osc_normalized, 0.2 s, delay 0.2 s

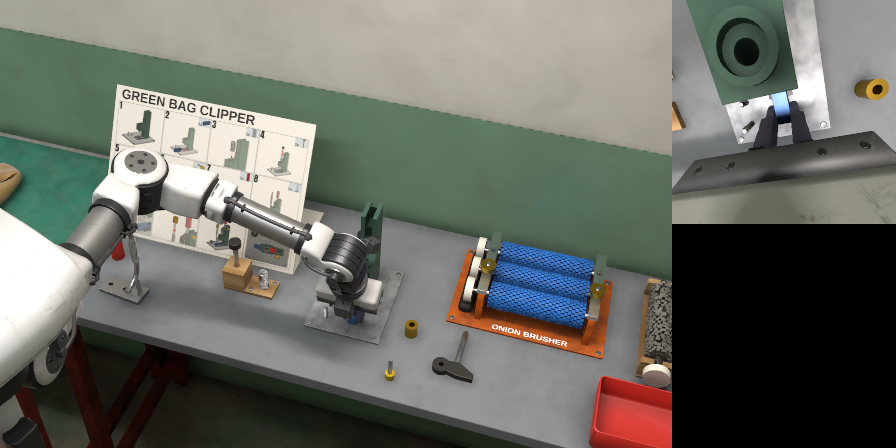R 769 -201 25, 28 8 -96, 29 -96 0, 18. Base. Camera -159 -794 1291, 60 41 -69, 57 -82 1

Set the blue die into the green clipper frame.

[0.018, 0.005, 0.000, 0.000, 0.000, 0.000, 0.99, 0.000, 0.000, 0.000]
